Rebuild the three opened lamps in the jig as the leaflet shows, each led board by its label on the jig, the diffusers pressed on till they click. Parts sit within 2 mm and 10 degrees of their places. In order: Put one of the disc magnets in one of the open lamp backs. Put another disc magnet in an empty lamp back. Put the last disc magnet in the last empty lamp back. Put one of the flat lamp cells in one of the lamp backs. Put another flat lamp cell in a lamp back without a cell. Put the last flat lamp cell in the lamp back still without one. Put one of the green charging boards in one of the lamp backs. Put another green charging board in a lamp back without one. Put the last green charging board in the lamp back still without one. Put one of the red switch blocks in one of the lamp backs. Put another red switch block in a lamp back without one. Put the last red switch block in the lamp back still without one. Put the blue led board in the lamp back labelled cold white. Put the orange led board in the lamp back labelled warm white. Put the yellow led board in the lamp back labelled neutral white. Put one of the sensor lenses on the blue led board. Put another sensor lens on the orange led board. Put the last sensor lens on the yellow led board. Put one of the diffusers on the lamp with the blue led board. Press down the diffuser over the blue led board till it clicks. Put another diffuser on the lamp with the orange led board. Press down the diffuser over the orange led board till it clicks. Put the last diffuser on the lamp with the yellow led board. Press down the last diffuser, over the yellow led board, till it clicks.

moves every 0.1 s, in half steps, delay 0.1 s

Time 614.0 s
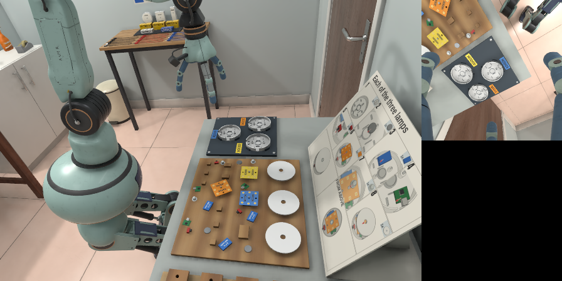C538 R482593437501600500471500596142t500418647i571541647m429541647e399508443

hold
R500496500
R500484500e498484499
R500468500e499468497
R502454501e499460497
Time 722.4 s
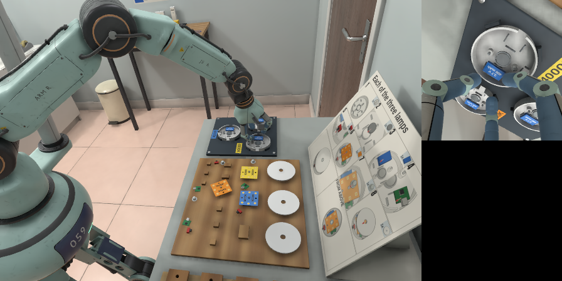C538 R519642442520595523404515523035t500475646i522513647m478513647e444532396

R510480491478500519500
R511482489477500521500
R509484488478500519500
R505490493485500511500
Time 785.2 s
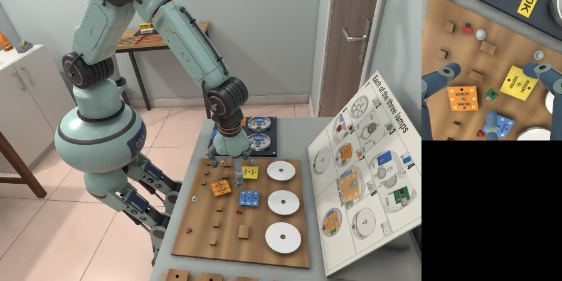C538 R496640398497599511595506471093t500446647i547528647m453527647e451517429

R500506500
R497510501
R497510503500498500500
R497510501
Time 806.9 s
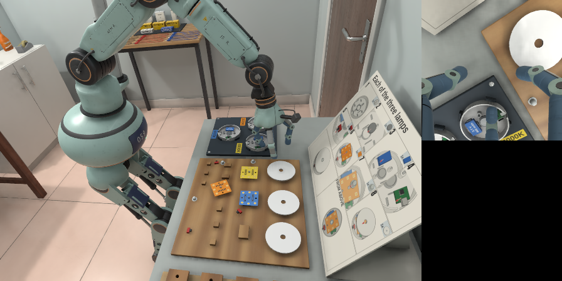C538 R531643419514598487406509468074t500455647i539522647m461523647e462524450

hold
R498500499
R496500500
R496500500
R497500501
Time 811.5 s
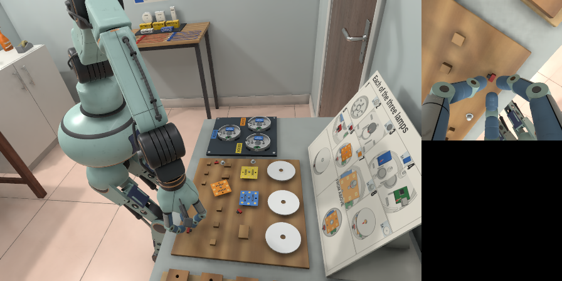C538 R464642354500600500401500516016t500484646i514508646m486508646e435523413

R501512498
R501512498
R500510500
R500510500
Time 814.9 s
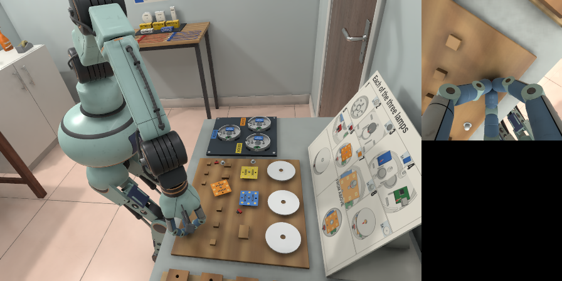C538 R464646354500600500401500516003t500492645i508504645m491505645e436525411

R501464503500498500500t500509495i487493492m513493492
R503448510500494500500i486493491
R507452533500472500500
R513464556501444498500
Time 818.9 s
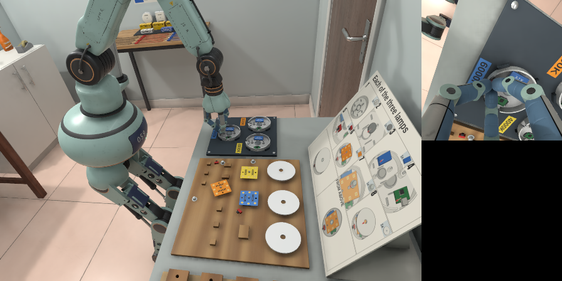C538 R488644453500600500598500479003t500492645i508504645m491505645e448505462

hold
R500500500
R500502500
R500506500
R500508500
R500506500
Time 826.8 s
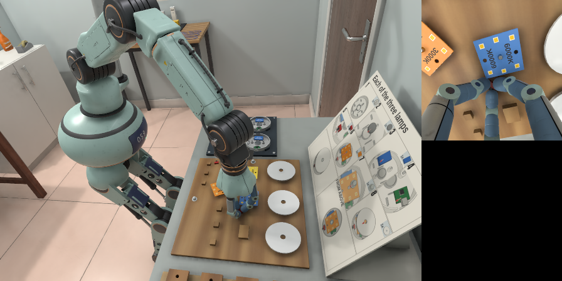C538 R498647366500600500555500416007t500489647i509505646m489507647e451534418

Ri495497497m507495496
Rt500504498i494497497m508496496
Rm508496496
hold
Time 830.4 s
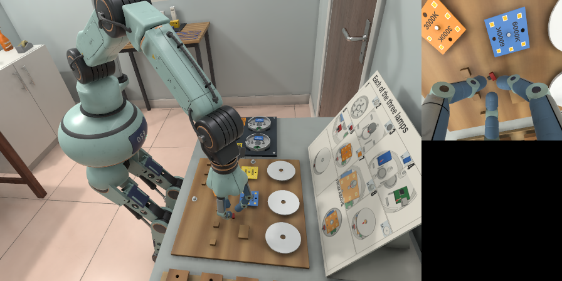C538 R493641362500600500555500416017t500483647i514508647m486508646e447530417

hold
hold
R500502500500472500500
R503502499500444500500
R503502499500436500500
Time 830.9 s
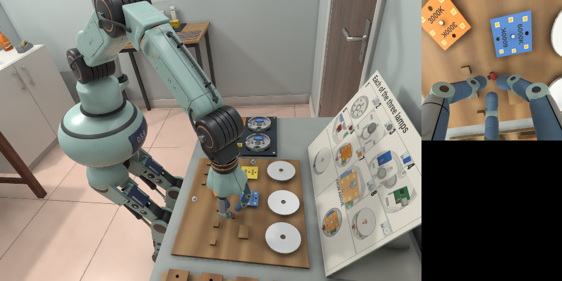C538 R493641362500600500567500425017t500483647i514508647m486508646e447530417

R503502499500436500500
R502502501500434500500
R502502501500434500500
R502502501500436500500
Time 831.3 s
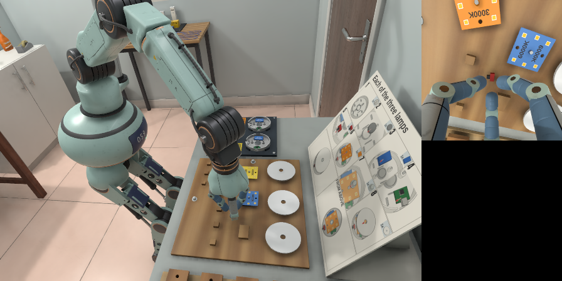C538 R493641362500600500594500467017t500483647i514508647m486508646e447531417

R502504501500440500500
R500502500500462500500
hold
hold
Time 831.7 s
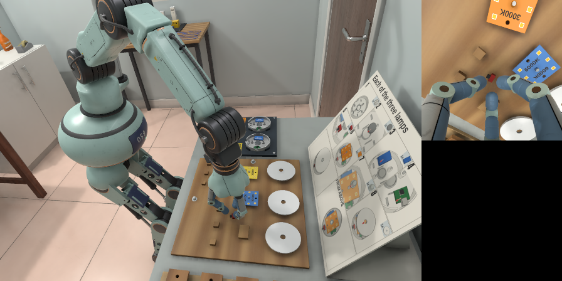C538 R493642362500600500600500502017t500483647i514508647m486508646e448531417

hold
R500502500
R500508500500498500500
R499510502
R499510502
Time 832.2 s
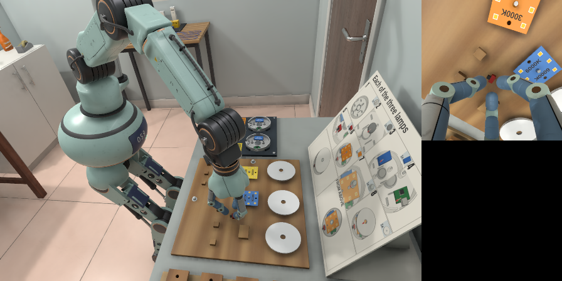C538 R493643362500600500600500502017t500483647i514508647m486508646e448532417

R499512502
R500512500
R500510500
R498508499
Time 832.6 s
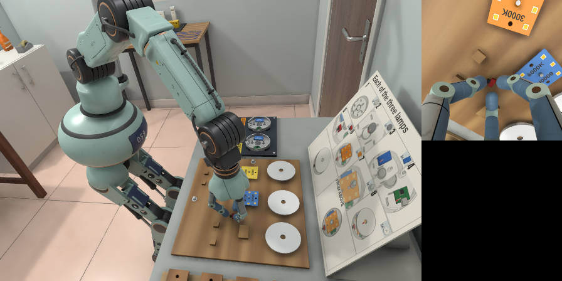C538 R493645362500600500600500502017t500483647i514508647m486508646e448533417

R500508500
R500506500
R500506500
R500506500
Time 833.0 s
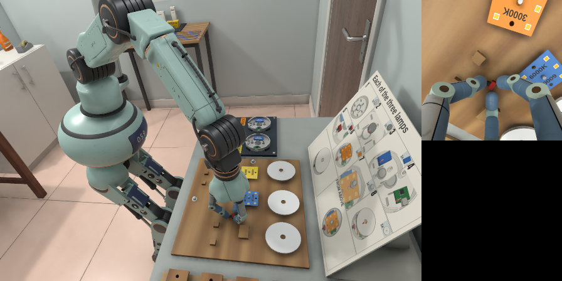C538 R493647362500600500600500502017t500483647i514508647m486508646e449534416

R500506500
R500500500
Ri501500500
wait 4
Rt500501500i499500500
Rt500505500i496498500m504498500
R500502500
Rt500505500i496498500m504497500
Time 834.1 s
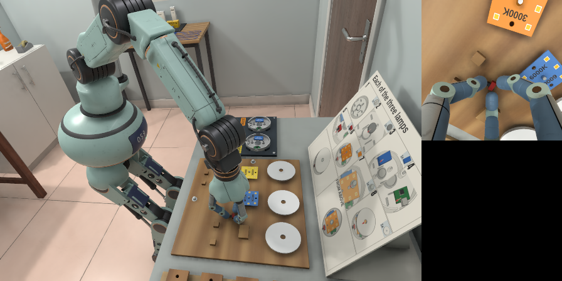C538 R493647362500600500600500502015t500485647i513508646m487508646e449534416

R500504500t500501499i498499499m501499499
Rt500504498i494497497m505497497
R500504500t500505497i493496496m507496496
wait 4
R500502500
hold
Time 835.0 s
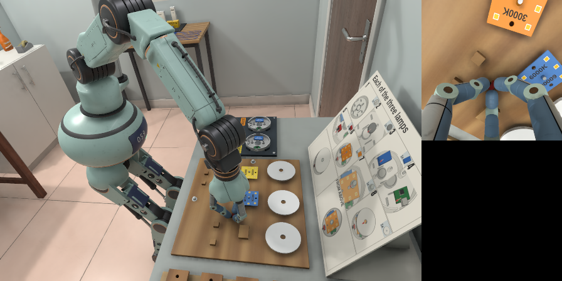C538 R493647362500600500600500502009t500488646i511506646m489506646e449534416

hold
Rt500503499i496497498m504497498
Rt500503499i494497497m505497497
R498504499t500503499i493496497m506496497
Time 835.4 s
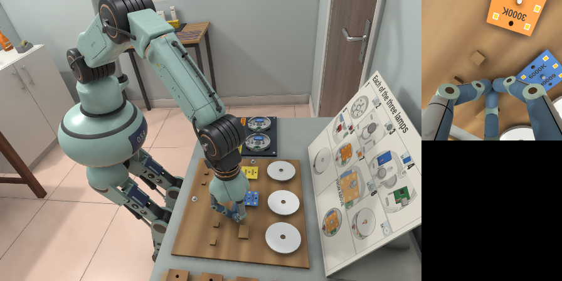C538 R493647362500600500600500502003t500491644i509505645m491505645e449534416

R498500499t500504498i492496496m508496496
R498496499t500505498i491495495m509495495
R500488500t500506497i490495494m510495494
R500476500i489494493m511494493
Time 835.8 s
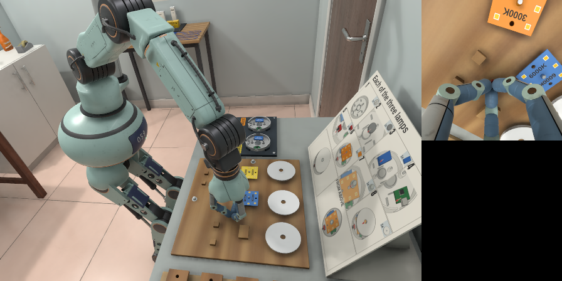C538 R493646362500600500600500502003t500491645i509505645m491504645e448533416

R500460504t500507496m512494493
R504448517t500508495i487493492m513493492
R513452554502504501500
R521466591502508501500
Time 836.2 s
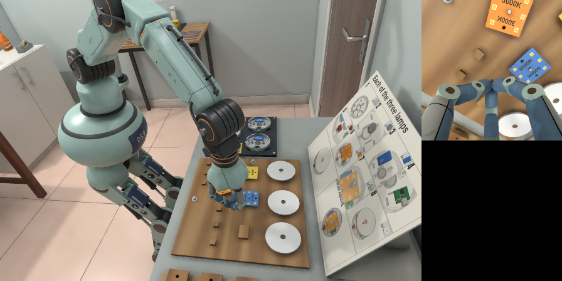C538 R494637365500600500600500502003t500491645i508504645m491504645e447528419

R526482613500508500500
R527492615500508500500
R527496620502510501500
R528496618502510501500
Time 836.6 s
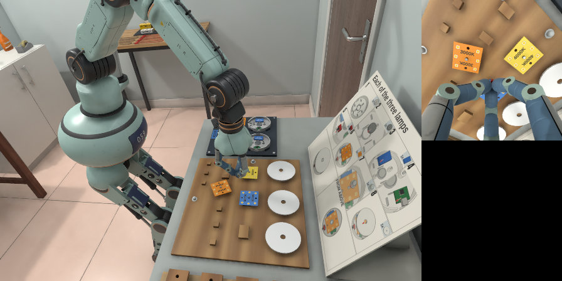C538 R499633390500600500600500495003t500491645i508504645m491504645e448517432

R528496618502510501500
R526498617502510501500
R526498617500508500500
R528498618500508500500
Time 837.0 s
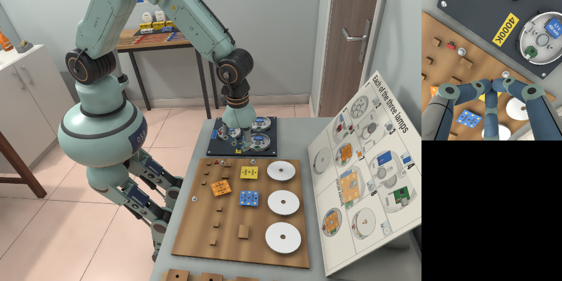C538 R505633416500600500599500488003t500491645i508504645m491504645e450512445

R527496620502510501500
R528496618503510499500
R526498617503508499500
R526504613502508501500
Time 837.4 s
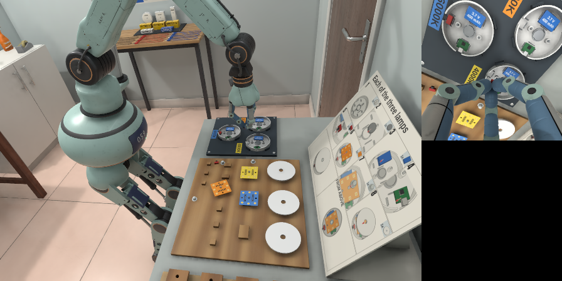C538 R511632442500600500598500481003t500491645i508504645m491504645e452509457

R523520597
R517534573
R508542540
R502540511
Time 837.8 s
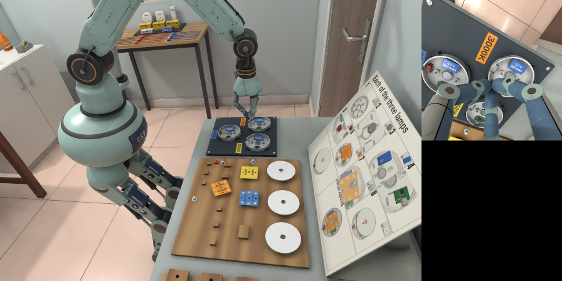C538 R515637461499600500598501478003t500491645i508504645m491504645e456512466

R500526500501502498500
hold
hold
hold
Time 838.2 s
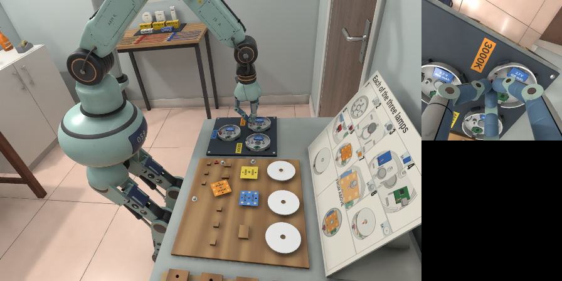C538 R516642461500600500597500477003t500491645i508504645m491504645e458514466

hold
R502506501
R501510503
R501510503
R501508503
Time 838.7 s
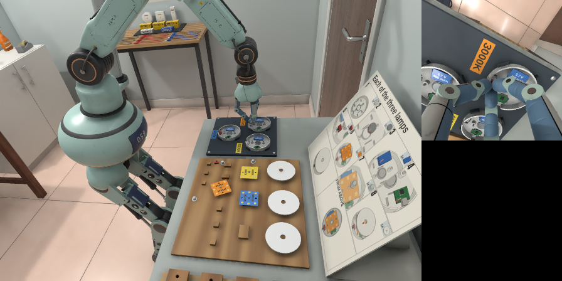C538 R516643462500600500597500477003t500491645i508504645m491504645e459515467

R502506501
R500506500
hold
hold
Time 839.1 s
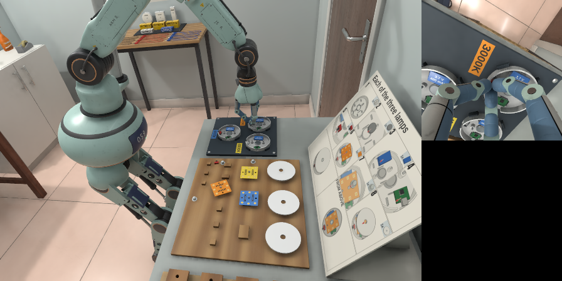C538 R516644462500600500597500477003t500491645i508504645m491504645e460516467

hold
R500502500497500501500
R502504501
R501506503
R500506500
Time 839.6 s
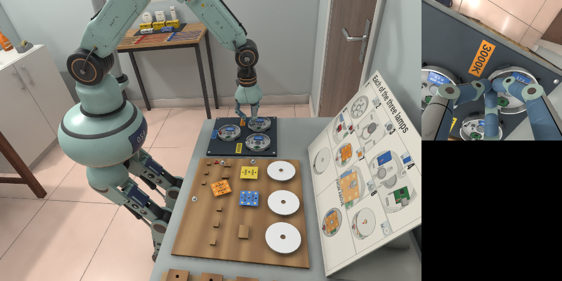C538 R516645462500600499597500477003t500491645i508504645m491504645e460517467

R500506500
R500506500
R500506500
hold
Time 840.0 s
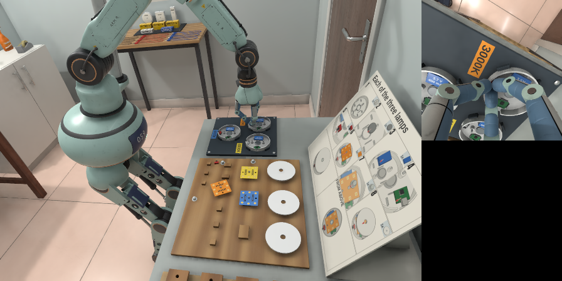C538 R516645462500600499597500477003t500491644i508505645m491504645e461517467

R500500500
hold
hold
hold
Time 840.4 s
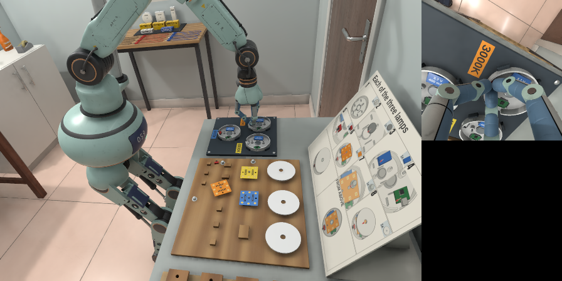C538 R516645462500600499597500477003t500491644i508505645m491504645e461517467

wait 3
Rt500505497i491495494m509495494
Rt500500501i498499499m502499499
R500496500t500496502i503502501m497502501
R500490500t500489502i509505501m491506501
R500480500t500484502i512507502m488508502
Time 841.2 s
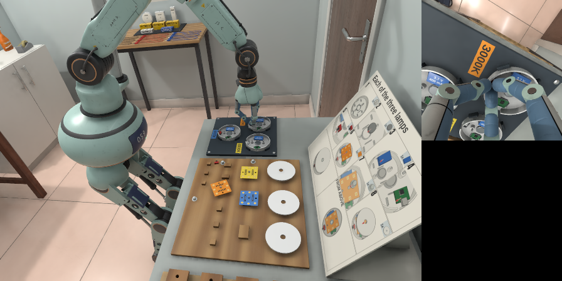C538 R516645462500600499597500477005t500489645i509505645m491505645e460517467

R500468500501500498500t500490501i509505501m492505501
R500458500t500496500i504503500
R500456500t500501500i501501500
R500472500
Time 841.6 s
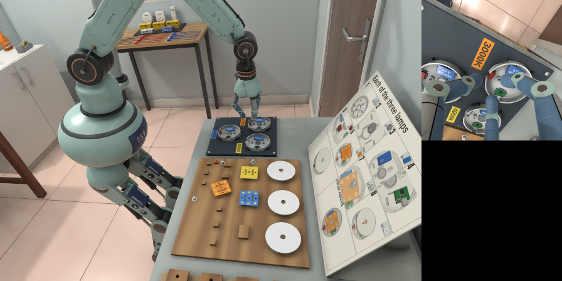C538 R516637462501600500597499477028t500477647i519511646m481511647e457513467

hold
hold
R498478495499498502500
R490458486497494503500
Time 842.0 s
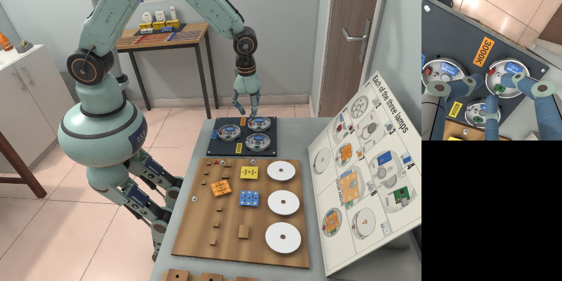C538 R516635462500600500597500477028t500478647i519511647m481511647e455511467

R471466457491486507500
R452484428484478513500
R443496414482474514500
R439502408480472514500
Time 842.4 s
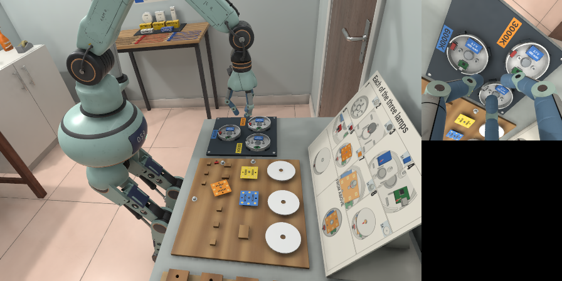C538 R508628450494599491599505490028t500478647i519511647m481511647e451507465

R439504408478472513500
R439506408476472512500
R439508408476472512500
R440514411477474510500
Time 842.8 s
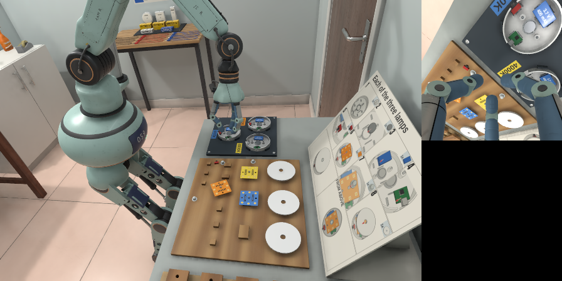C538 R494629430489596474599514509028t500478647i519511647m481511647e447504461

R451526428480480507500
R462540447486486503500
R481544471493492502500
R495540492
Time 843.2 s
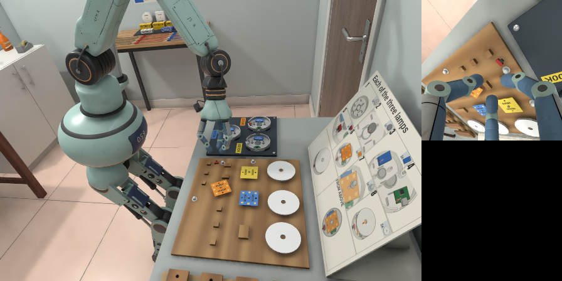C538 R485636415490592462596519521028t500478647i519511647m481511647e447505456

R500526500
hold
hold
R498500499
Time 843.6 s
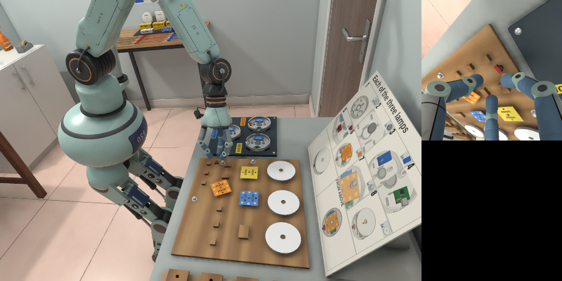C538 R485640415490591461596520521028t500478647i519511647m481511647e450508455

hold
hold
R497500501
R494502504
R492502505499502502500
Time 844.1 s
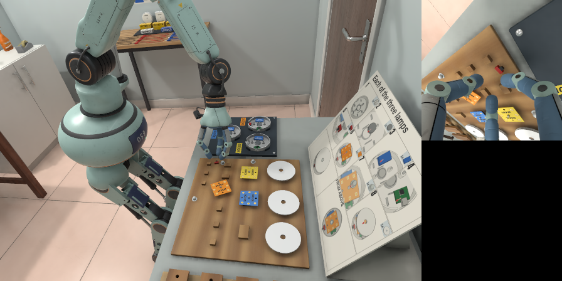C538 R484640415490591461596520521028t500478647i519511647m481511647e450508455

R492504503
R497508501
R500510500
R500512500
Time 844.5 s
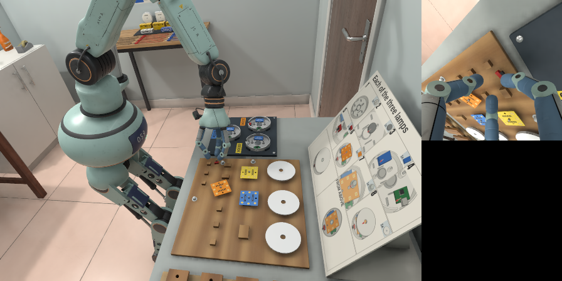C538 R483642416488591461596521520028t500478647i519511647m481511647e451509455

R500512500
R500510500
R500508500
R500508500
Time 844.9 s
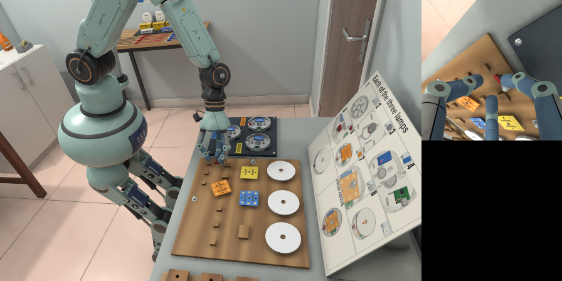C538 R483644416488591461596521520028t500478647i519511647m481511647e452510455

R500506500
R500506500
R500506500
R500506500
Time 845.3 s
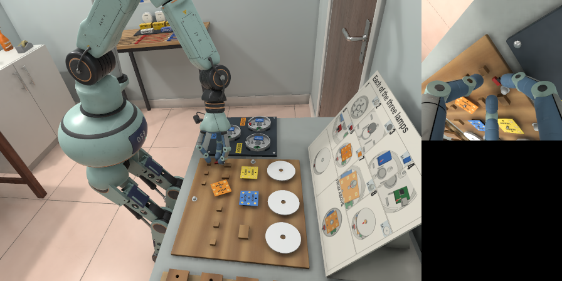C538 R483645416488591461596521520028t500478647i519511647m481511647e453511454

R500500500
hold
hold
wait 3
R499500491
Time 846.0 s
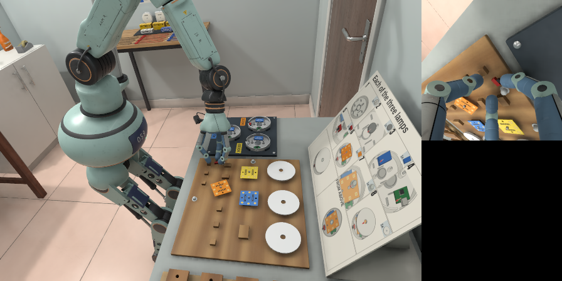C538 R483645416488591461596521520028t500478647i519511647m481511647e453512454

R496500483
R495500479
R494498483503500499500
R495494492515500495500
